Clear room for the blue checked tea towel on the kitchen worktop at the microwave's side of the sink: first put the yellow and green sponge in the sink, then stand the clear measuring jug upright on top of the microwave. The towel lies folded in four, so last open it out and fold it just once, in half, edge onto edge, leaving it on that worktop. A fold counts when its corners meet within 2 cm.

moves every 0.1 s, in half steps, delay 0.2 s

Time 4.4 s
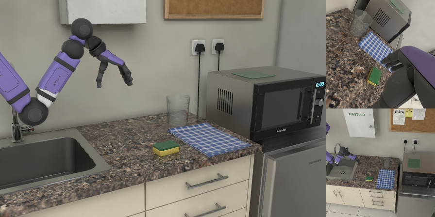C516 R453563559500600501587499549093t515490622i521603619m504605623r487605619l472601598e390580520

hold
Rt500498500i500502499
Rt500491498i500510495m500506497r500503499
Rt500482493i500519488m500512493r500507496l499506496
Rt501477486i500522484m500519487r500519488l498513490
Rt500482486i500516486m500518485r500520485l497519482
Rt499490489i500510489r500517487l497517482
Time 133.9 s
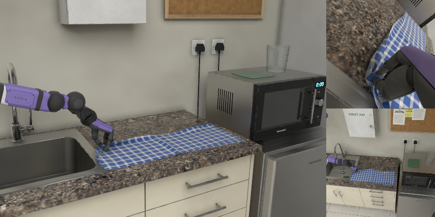C516 R440629562497600498583504555000t518547619i523560622m504554622r487550620l472552607e353555500

hold
Rt504532478
Rt502522486i497480492m501495496r500504500l500503501
Rt498501498i498494498m500504499r500509500l500508501
Rt497485503i500504501m500510501r500515500l500511501
Rt497482504i503504501m500511502l501512501
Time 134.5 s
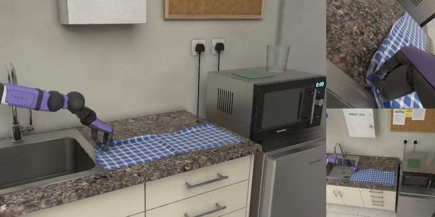C516 R439629562497600498583504555000t518547619i521560622m504554622r487550620l472553607e353555500

Rt496481504i501505501m500511502l500508500
Rt498490501i500503500m500504500l500505500
Rt500498500i500501500m500500499
R499500502t500498500i500502500m500501500r500503500l500503500
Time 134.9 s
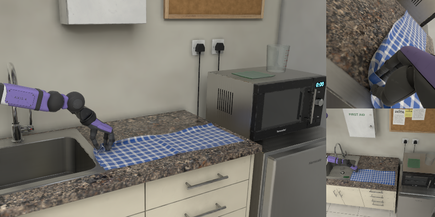C516 R439629562497600497583504555018t515531622i521565623m504565623r487564620l472566608e353555500

R491498508t500497500i500503500m500502500r500504500l501503500
R481492513t500495500i500504500m500504500r500505500l500505500
R479482515t501494500i500506500m500506500r500506500l500506499
R486472512t501497500i500504500m500504500r500504500l500504500
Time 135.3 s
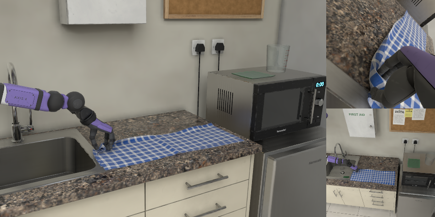C516 R439629562497600498583504555024t514528622i521567623m504567623r487567620l472569608e353555500

R501462511t500493500i500508500m500508500r500507500l500507499
R515458505t500497500i500503500m500503500r500503500l500503500
R538458499t500492500i500508500m500508500r500508499l500508498
R548464494
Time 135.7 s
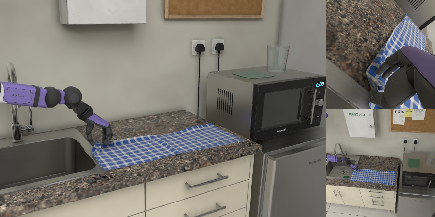C516 R436624565497600498583504555036t515522622i521573623m504573623r487574620l472575608e352555498

R537478494
Rr500502500
hold
R500500500
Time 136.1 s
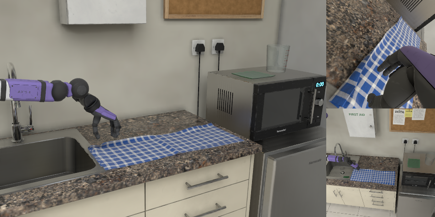C516 R444617564497600498583504555051t515515622i521580623m504581623r487581619l472583606e355555501

hold
hold
R501500502
hold
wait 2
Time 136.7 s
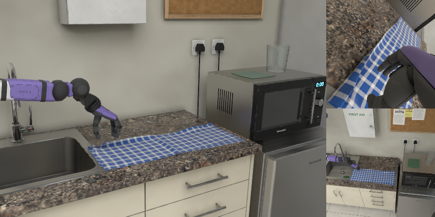C516 R444617564497600498583504555052t515514622i521581623m504581623r487582619l472583606e355555501

R538506505502504499500t500495500i500505500m500504500r500504500l500504499
R578510513502506499500
R604510517501508496500t500488500i500512499m500512500r500512500l500510496
R598512515501508498500t500496500i500504500m500504500r500504500l500503499
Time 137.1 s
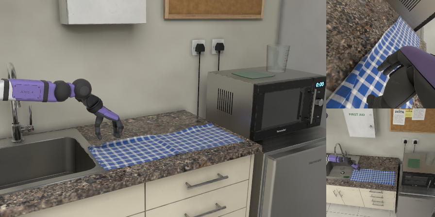C516 R448618565497600498584503554056t515512622i521583623m504583623r487584619l472585606e357555502

R597514512501508498500t500490500i500509498m500510500r500509500l500508497
R598514515501508496500t500497500i500502500m500503500r500503500l500503499
R590518514501508496500t500489500i500510498m500511500r500511500l499508496
R580524512502506499500t500489500i500510497m500512500r500512500l499508496
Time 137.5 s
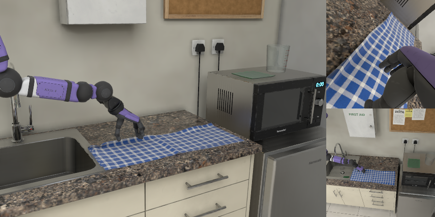C516 R469620568499600499587502549075t515503622i521592622m504592623r487593619l472593603e374553511

R565532507t500490500
R547540504
R523542501
R513534500
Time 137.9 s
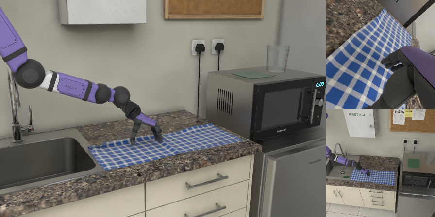C516 R485626570499600500589500546093t515491622i521603619m504605623r487605620l471601599e390547518

R512522495500498500500
R521508492500494500500
R525508487498492499500
R525506487500492500500
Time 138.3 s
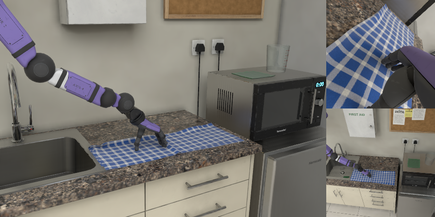C516 R489631570500600500588500547093t515489622i521603619m504605623r487606619l471601599e398543521

R523506486499492502500t499502500
R521506485499492502500m500501500
R513506491t499503500
hold
